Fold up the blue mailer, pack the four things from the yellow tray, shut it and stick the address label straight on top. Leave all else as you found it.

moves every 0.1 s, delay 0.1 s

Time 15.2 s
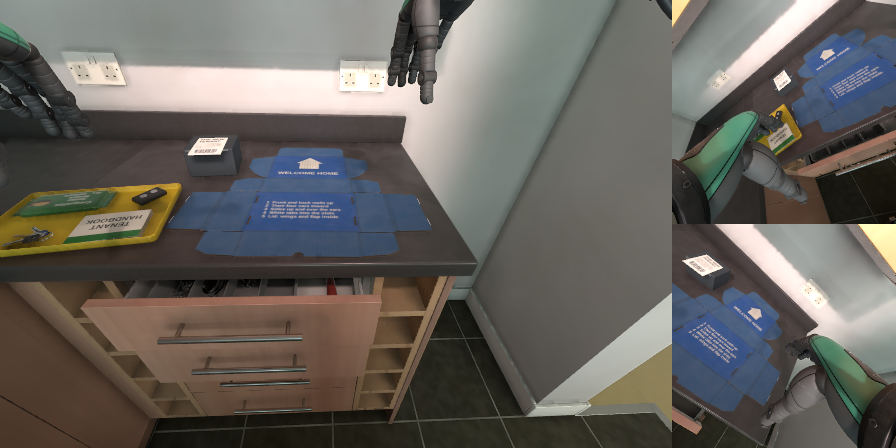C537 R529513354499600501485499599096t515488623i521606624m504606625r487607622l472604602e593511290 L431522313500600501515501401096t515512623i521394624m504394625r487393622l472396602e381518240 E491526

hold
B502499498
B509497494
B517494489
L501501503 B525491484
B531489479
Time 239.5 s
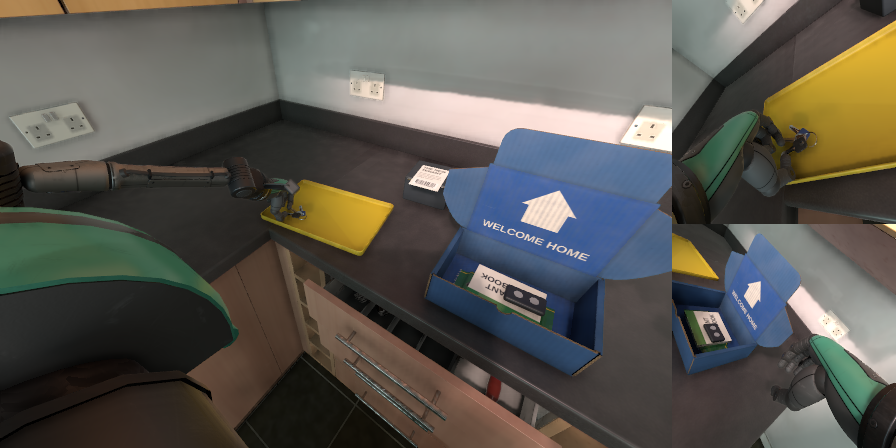C540 R623566285501597526505474596030t515525624i521569625m504570626r487570621l472572610e613536166 L464607396504599512473512404005t517468607i518439608m507456574r490460566l479461560e403529310 E538537

L499506500
L499508500
L499510499
L499508500
hold
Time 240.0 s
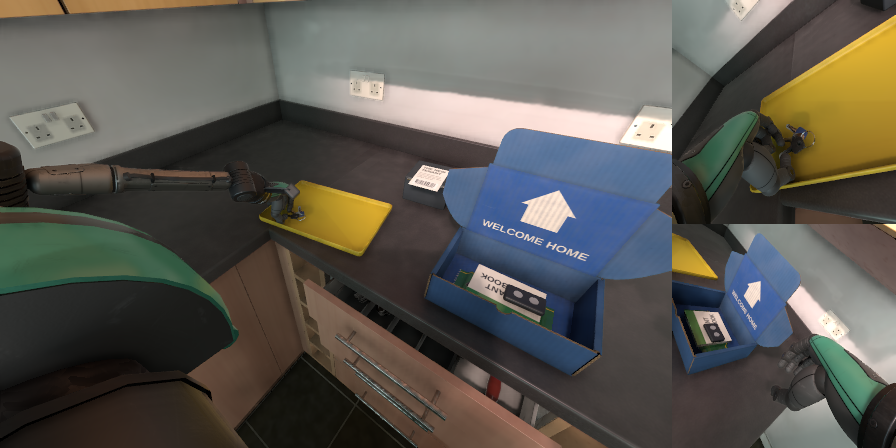C540 R623566285501597526505474596030t515525624i521569625m504570626r487570621l472572610e613536166 L464609396504599512473512404004t518467606i518439608m507456574r490460566l479461560e403530310 E538537

hold
Lt500499500i500501500
Lt500496500i500505500
hold
Lt500501500i501505500
Li501505500
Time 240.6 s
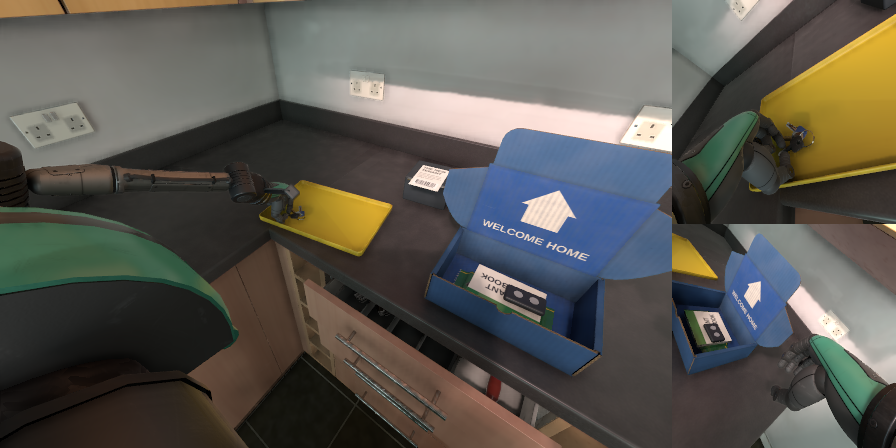C540 R623566285501597526505474596030t515525624i521569625m504570626r487570621l472572610e613536166 L464610396504599512473512404000t518464606i518443608m507456574r490460566l479461560e403530310 E538537

Li501505500
Lt500501501i500500499
L500501500t500498499i500501498m500500499r500500499l500500499
Lt500496499i500502498m500500497r500500497l500500497
Ll501500497
L500501501t501496499i501505498m500500497r500500497
Lt501495498m500500497r500500497l501499497
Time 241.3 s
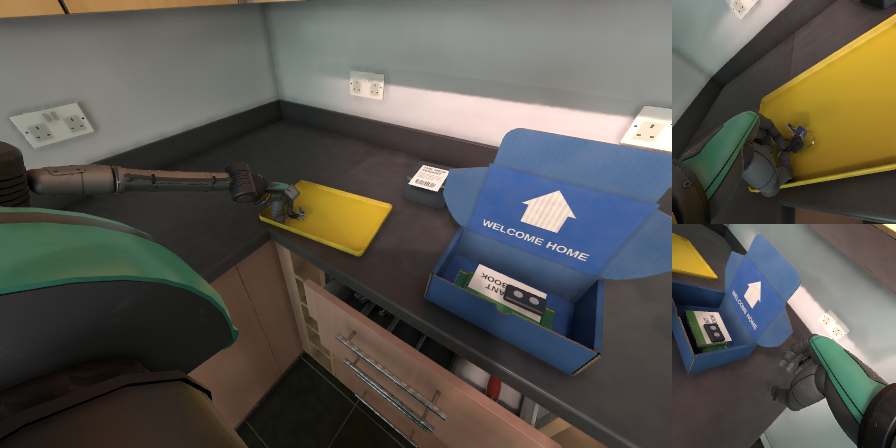C540 R623566285501597526505474596030t515525624i521569625m504570626r487570621l472572610e613536166 L464610396504599512473512404000t517465605i519445607m507456572r491460563l479461557e403530310 E538537

Lm500500497
Lm500500497r500500497l500500498
Lm500500497r500500497l500500498
hold
Lm500500497r499499498l500499498
hold
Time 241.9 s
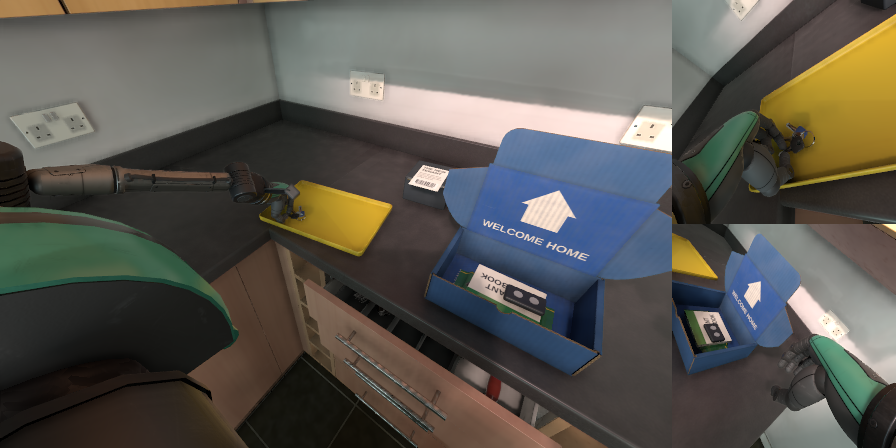C540 R623566285501597526505474596030t515525624i521569625m504570626r487570621l472572610e613536166 L464610396504599512473512404000t517465606i519446608m507456566r490460558l479460553e403531311 E538537

hold
L501501503m500499498r500499499l500499499
L501500504
L502500506
L501500505r500498499
L501501503
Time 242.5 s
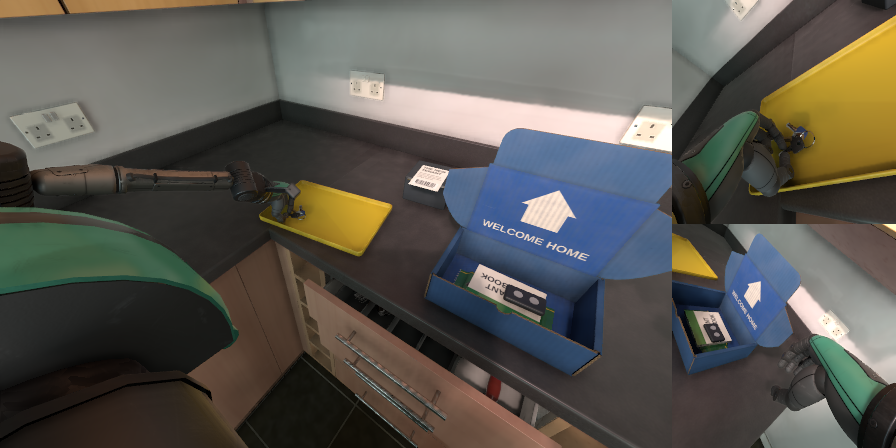C540 R623566285501597526505474596030t515525624i521569625m504570626r487570621l472572610e613536166 L464610397504599512473512404000t517465606i519446608m507455563r490459556l478459551e404531311 E538537

hold
hold
L499500499t500496498i500504498
L499500497t500499499i500501499
L498500497t500501500i500499500
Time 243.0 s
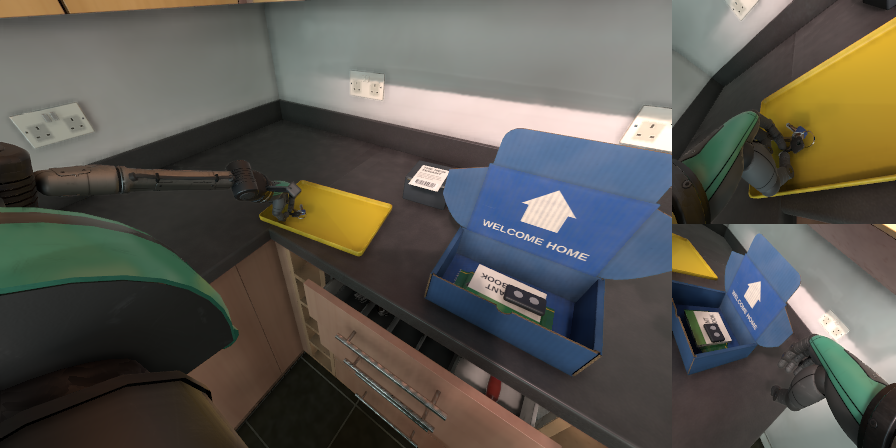C540 R623566285501597526505474596030t515525624i521569625m504570626r487570621l472572610e613536166 L465610398504599512473512404000t517465606i519446608m507455563r490457556l478459551e404532311 E538537

L498500497t500502500i500499500
L497500499t500503500i500498500
L497500500t500503501i500497500
Lt500503500i500497500
Lt500503500
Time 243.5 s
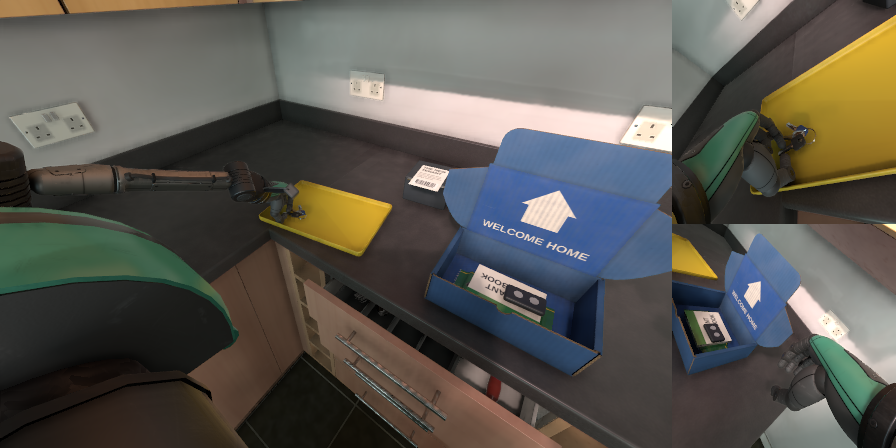C540 R623566285501597526505474596030t515525624i521569625m504570626r487570621l472572610e613536166 L464610397504599512473512404004t517468606i519443608m507455563r490457556l478459551e403531311 E538537

hold
Lt500502501
hold
Lt500497501i500505500m499501512r500503510l501502509
L500501500
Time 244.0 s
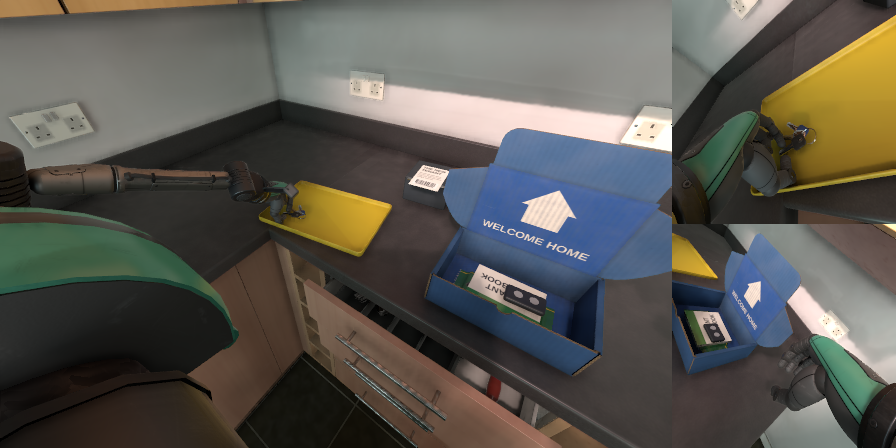C540 R623566285501597526505474596030t515525624i521569625m504570626r487570621l472572610e613536166 L463610397504599512473512404006t517470605i519442608m507455563r490457556l478459551e403531310 E538537

Lt500496501i500505500m500500509
Lt500496501i500504500
Lt500498501i500501500
Lt500499499i500502498m500500499l500500499
Lt501497498i501504497m500500497r500499498l500500497
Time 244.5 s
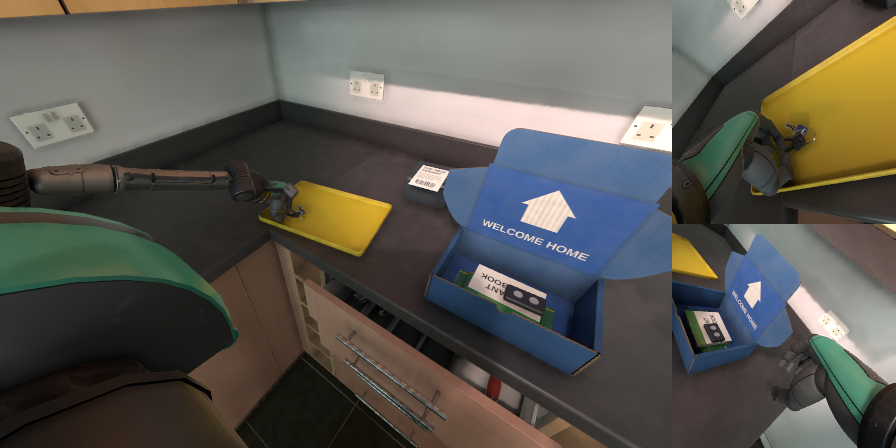C540 R623566285501597526505474596030t515525624i521569625m504570626r487570621l472572610e613536166 L463609397504599512473512404000t517466606i519446608m507456574r490460566l479461560e403531311 E538537

Lr500500497
L501501501i501504498m500500497r500500497l500500497
Lm500500497r500500497
Lm500500497l500499498
Lm500500497r500499498l500499498
hold
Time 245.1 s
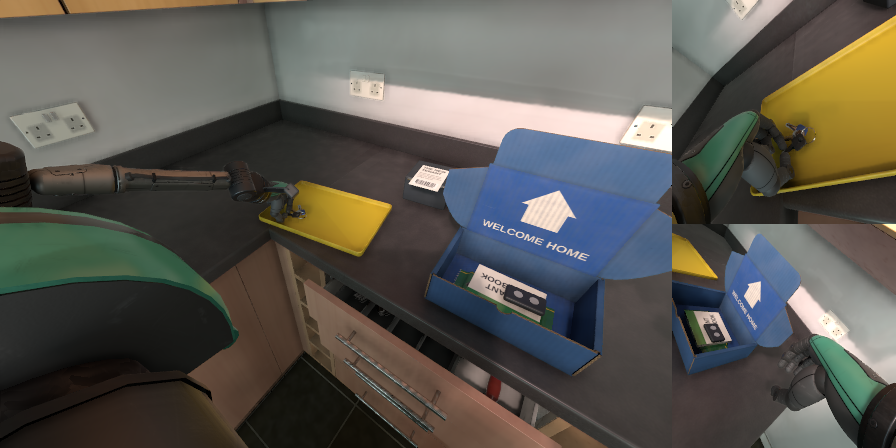C540 R623566285501597526505474596030t515525624i521569625m504570626r487570621l472572610e613536166 L464610397504599512473512404000t518465606i519447608m507456568r490459561l478460555e403531311 E538537

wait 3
L501499500t500497498m500500499r499499499
L501496500
L501492501r500499499l500500499
L500490501r500500499
L500490500m500499499
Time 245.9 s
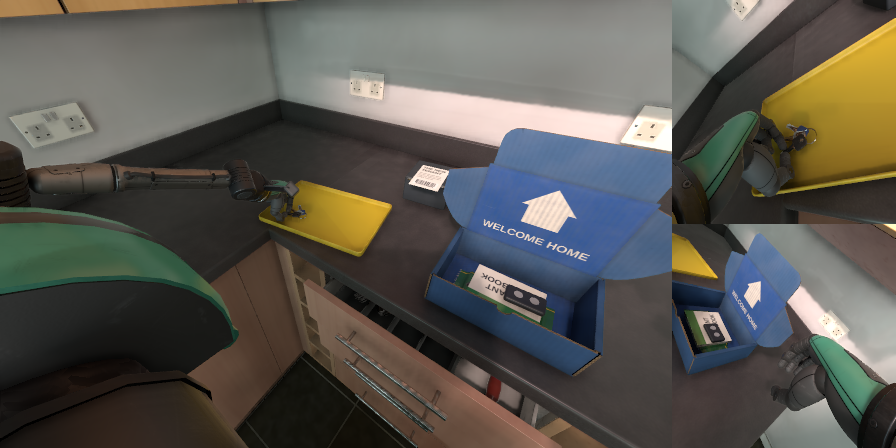C540 R623566285501597526505474596030t515525624i521569625m504570626r487570621l472572610e613536166 L464608397504599511473512404000t518465606i519447608m507456566r490458559l478460554e403530310 E538537

L500490500m500499498r500500499l501499499
L500493500r500499499
hold
hold
L501495500
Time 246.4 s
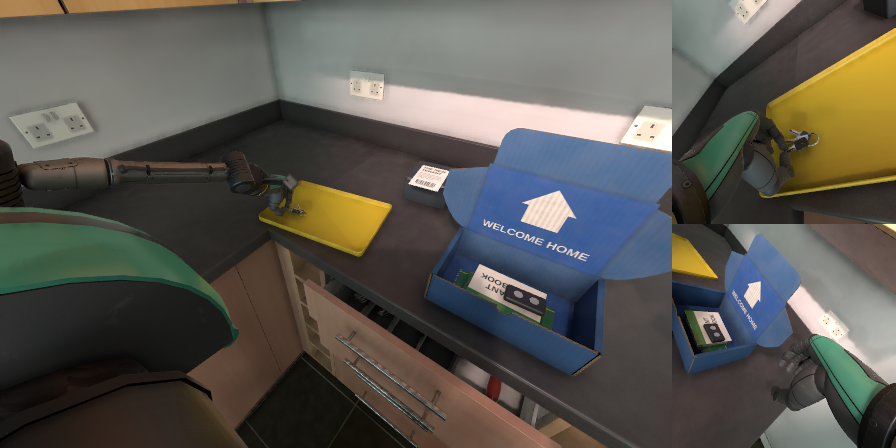C540 R623566285501597526505474596030t515525624i521569625m504570626r487570621l472572610e613536166 L464605397504599512473512404000t518465605i519446608m507455564r490457558l479459552e403529310 E538537

L502491500
L503487499
L504487499
L505486499
L505488498
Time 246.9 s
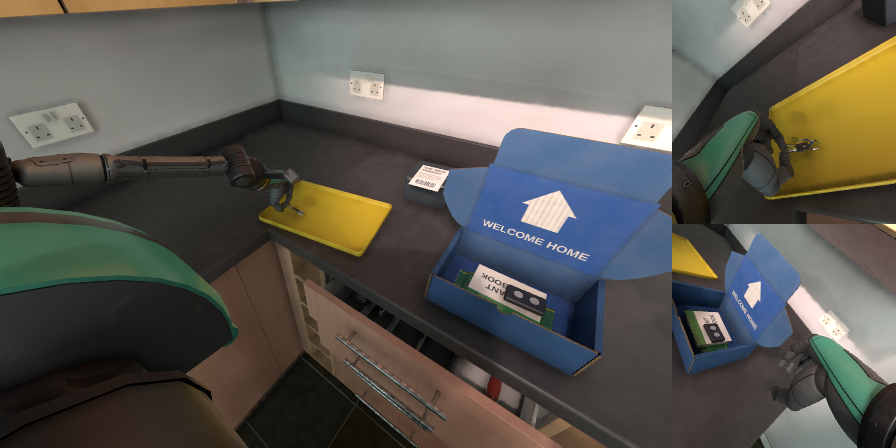C540 R623566285501597526505474596030t515525624i521569625m504570626r487570621l472572610e613536166 L465601397504599512473512404000t518464605i519446608m507455564r490457558l479459552e402528309 E538537

L504492499
hold
hold
hold
L505493498500501500500
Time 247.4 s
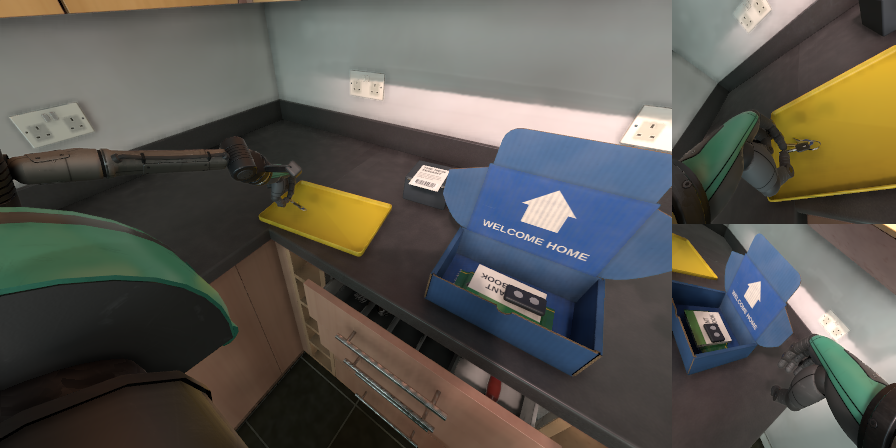C540 R623566285501597526505474596030t515525624i521569625m504570626r487570621l472572610e613536166 L466597397503599512473512404000t518464605i519446608m507455564r490457558l479459552e402528309 E538537

L512486495499502500500
L520481492499503501500
L526480488499503501500
L535482482499502500500t500499500i501505497
L541485478
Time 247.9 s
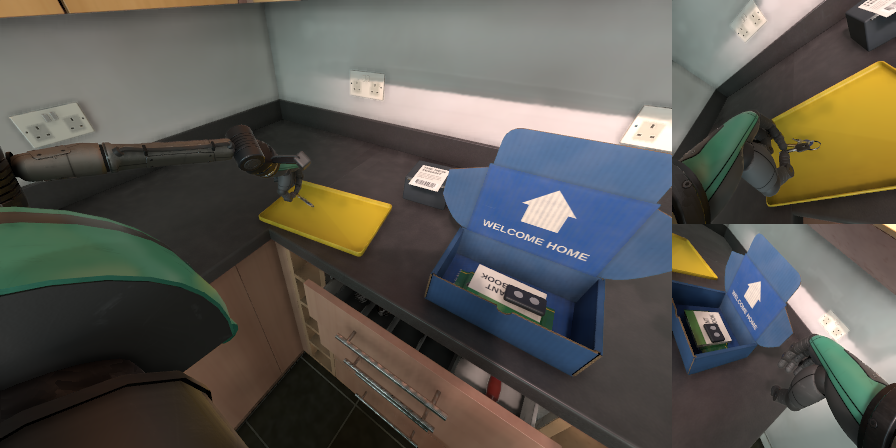C540 R623566285501597526505474596030t515525624i521569625m504570626r487570621l472572610e613536166 L474591393503599510470511405000t518464605i519446608m507455564r490457558l479459552e403528310 E538537

L545488475
L545489474
L545489474
L545488474
L545488474
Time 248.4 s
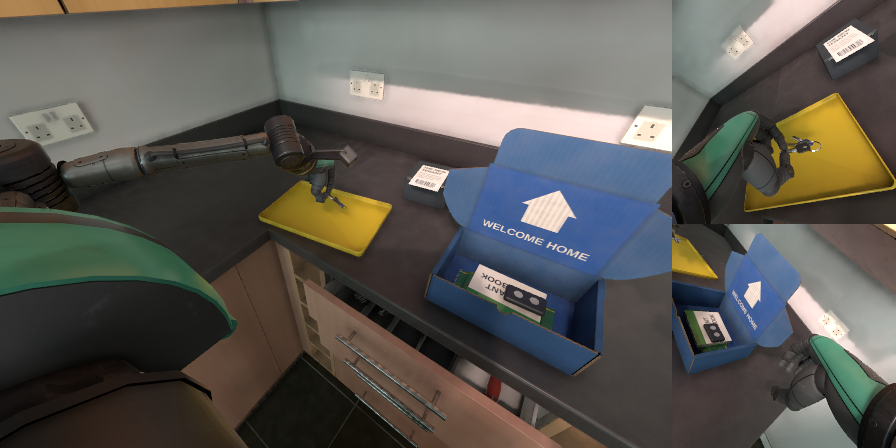C540 R623566285501597526505474596030t515525624i521569625m504570626r487570621l472572610e613536166 L495585381503599510470511405000t518465606i520447608m507455564r490457558l479459552e409536316 E538537

L545489474e532522521
L545489473e534520520
L544489472
L543490470500501500500
L542492469
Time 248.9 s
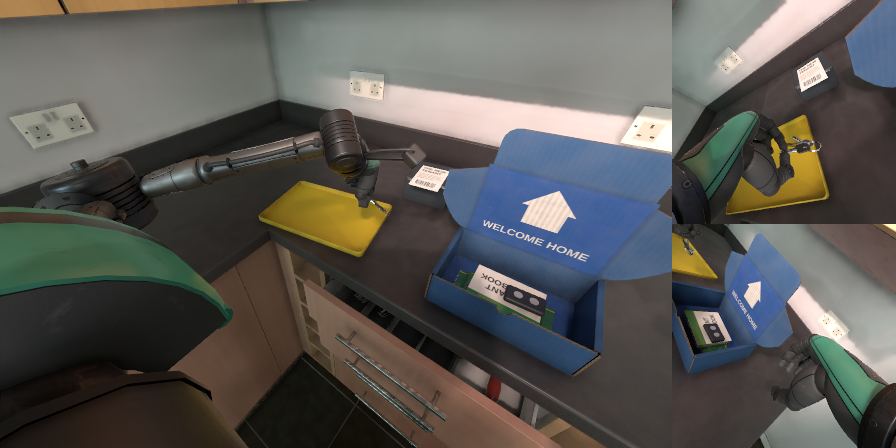C540 R623566285502597526505474596030t515525624i521569625m504570626r487570621l472572610e613536166 L518579368504599510470510405000t518465606i520447608m507455564r490457558l479459552e425547326 E538537

L542492468
L542492469
L541493470e549507509
L541495470e548505506
L540497471e548504503
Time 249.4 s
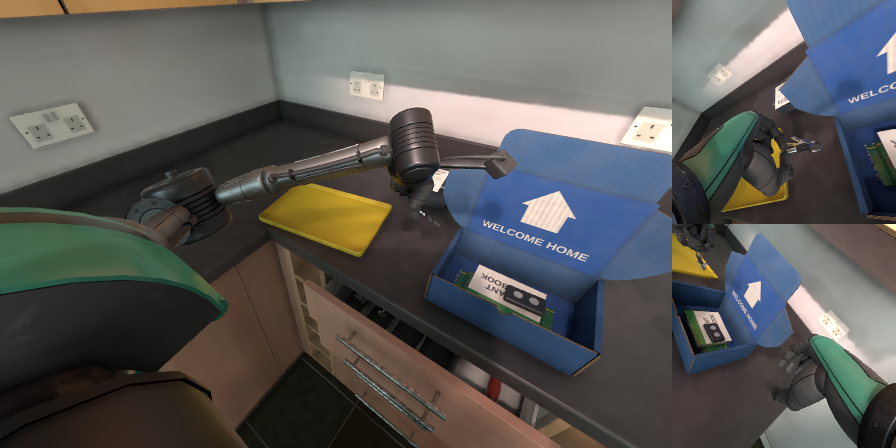C540 R623566285502597526505474596030t515525624i521569625m504570626r487570621l472572610e613536166 L539576352504599510469510405000t518465606i520447608m507455564r490457558l479459552e448555332 E538537

L540499472e547504499
L539501472
L538502473
L534510476501500500500
L529518482
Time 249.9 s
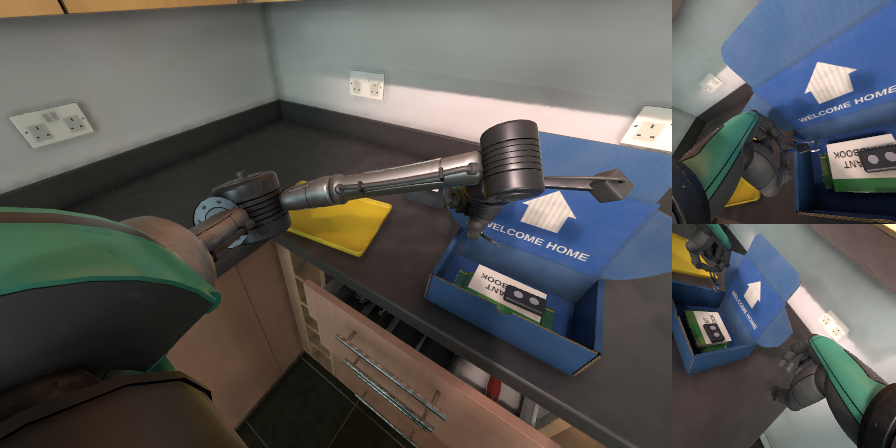C540 R623566285502597526505474596030t515525624i521569625m504570626r487570621l472572610e613536166 L559575338503600509469510405000t518465606i520447608m507455564r490457558l479459552e471557331 E538537

L518527489
L508533496
L502534499e495511497
L501532500
L500526501
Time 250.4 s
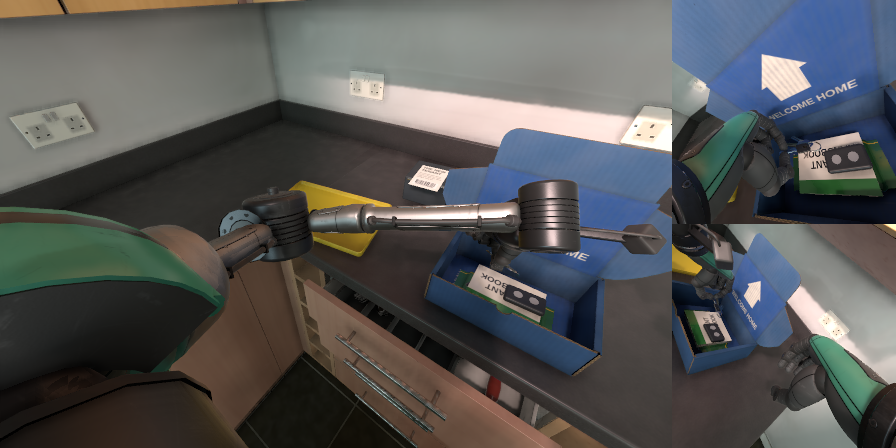C540 R623566285501597526505474596030t515525624i521569625m504570626r487570621l472572610e613536166 L568589333503599510469511405000t518465606i520447608m507455564r490457558l479459552e478562327 E538537

L499521501
L499517501
L498516501t500497500i500506496
L498515501
L498513501
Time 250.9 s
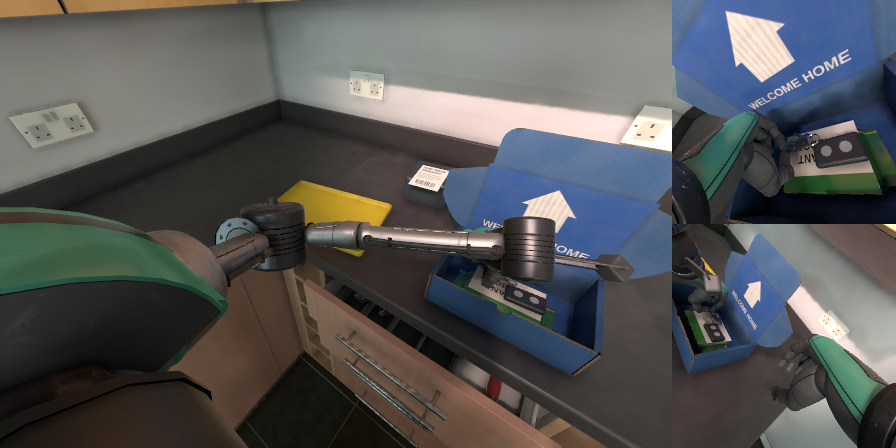C540 R623566285501597526505474596030t515525624i521569625m504570626r487570621l472572610e613536166 L568600333503599510469511405000t518465606i519447608m507455564r490457558l479459552e476566326 E538537

L499507500
hold
L500500499
hold
hold
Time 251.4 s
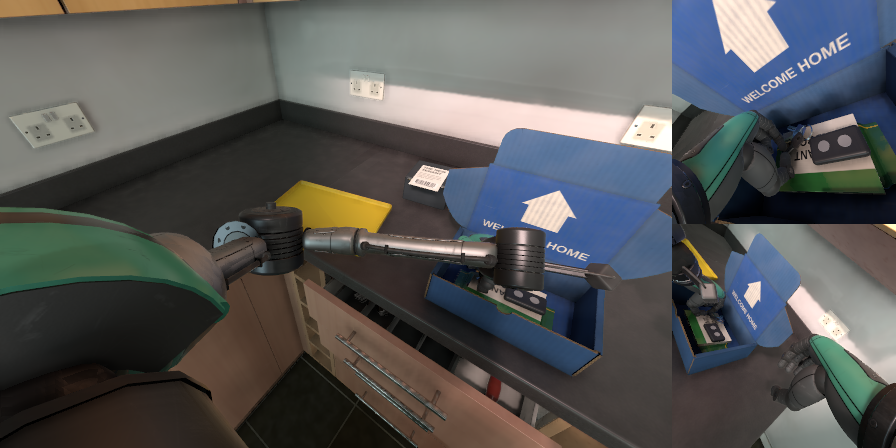C540 R623566285501597526505474596030t515525624i521569625m504570626r487570621l472572610e613536166 L567603334503599510469511405000t518466607i519448608m507455564r490457558l479459552e475567326 E538537

L500500500
Lt500497499i501504498
L498500499t500499499i500501499
L496500498t500501500i500499500
L496500498t500502500
L497500499t500502500i500498500
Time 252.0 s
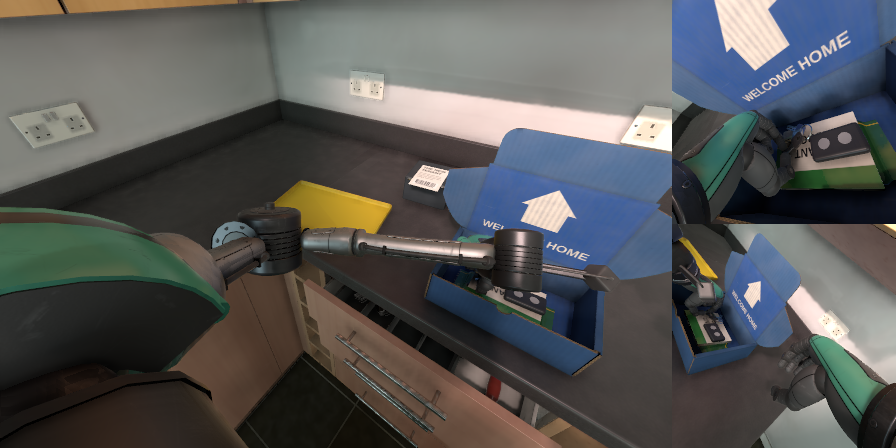C540 R623566285501597526505474596030t515525624i521569625m504570626r487570621l472572610e613536166 L566604333503599510469511405000t518466607i519447608m507455564r490457558l479459552e475567326 E538537

Lt500503500i499497500
L499499500t500504500i499493500m500500502r500501501l500501501
L500491500t500502500i499493500m500499503r500500503
L500481500t500498500m500501506r500502506l501503503
L498470499m500501507l501502503e503487506
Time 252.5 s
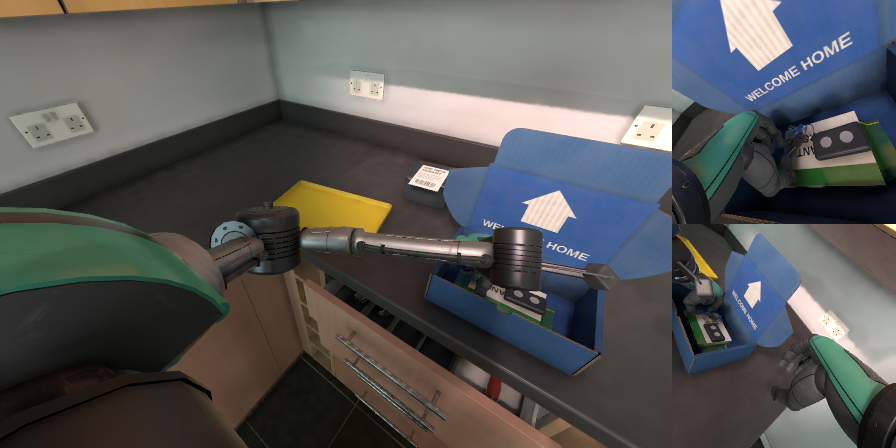C540 R623566285501597526505474596030t515525624i521569625m504570626r487570621l472572610e613536166 L566601333503599510469511405008t518470607i518440608m507455567r490458560l479460553e474567326 E538537

L497463498l500501505e503484507
L496458499r500500502e504483507
L496458498m499500502r500500502
L497466499
L498477499m500500501
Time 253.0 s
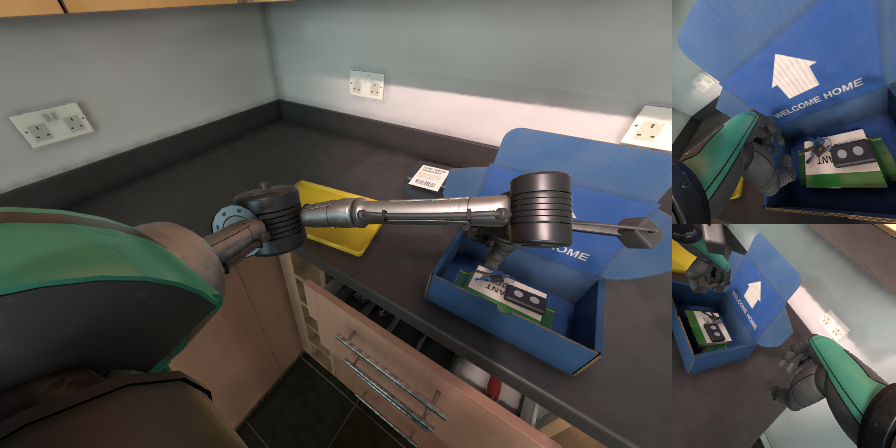C540 R623566285501597526505474596030t515525624i521569625m504570626r487570621l472572610e613536166 L564583332504599510469511406005t518468607i518438608m506456574r490459565l479461559e476560329 E538537

L499489500
hold
L500499500
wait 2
L495499503500503500500
L490497507501507499500
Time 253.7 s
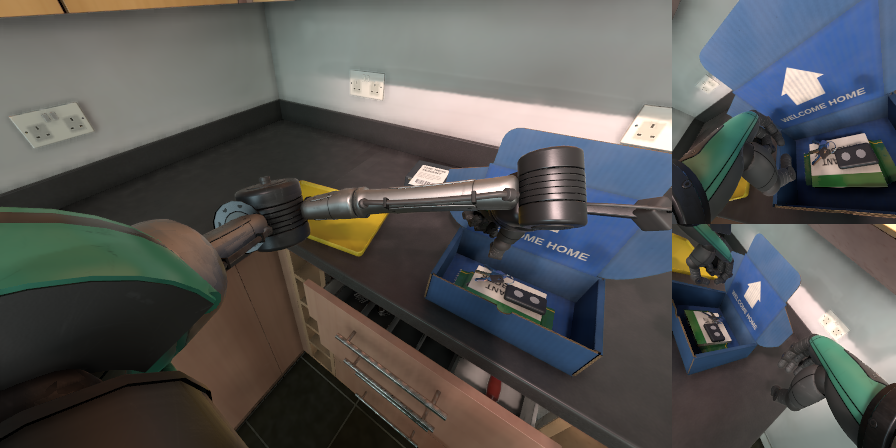C540 R623566285501597526505474596030t515525624i521569625m504570626r487570621l472572610e613536166 L564578332503599510469511406005t518468607i518438608m506456574r490460566l479461559e477558329 E538537

L482494513501513498500
L477492517502517498500
L474491520502519498500
L474491519502520497500
L474491519502520497500e443487498
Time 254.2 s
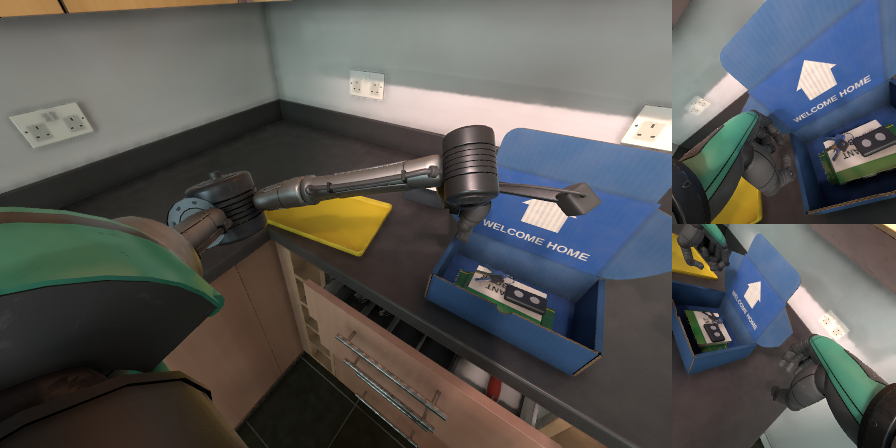C540 R623566285501597526505474596030t515525624i521569625m504570626r487570621l472572610e613536166 L554575339509599512446515417005t518468607i518438608m506456574r490459566l479461559e460556332 E538537

L474491520502520497500
L474491520502520498500
L473492520501520498500
L474491520502520497500
L474491521502519497500
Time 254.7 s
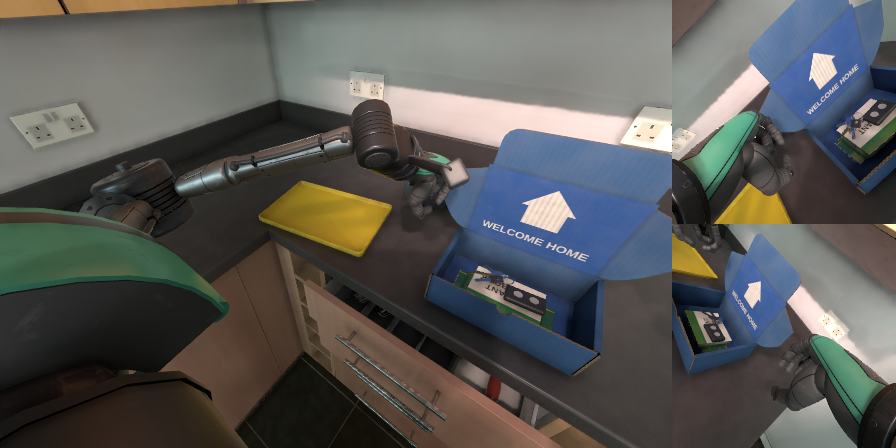C540 R623566285501597526505474596030t515525624i521569625m504570626r487570621l472572610e613536166 L541571349517598511421520442005t518468607i518438608m506456574r490460566l479461559e433550329 E538537

L474491520502519497500
L475491519502519497500
L480493516501515498500
L486495511501511499500
L493498506501506499500
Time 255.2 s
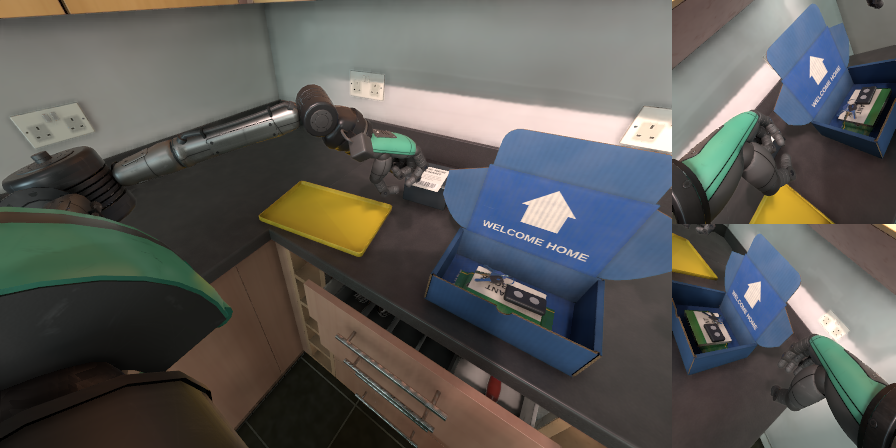C540 R623566285501597526505474596030t515525624i521569625m504570626r487570621l472572610e613536166 L530566358524597508409525468005t518468607i518438608m506456574r490460566l479461559e418542323 E538537

hold
hold
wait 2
E498500
E483498
E453495
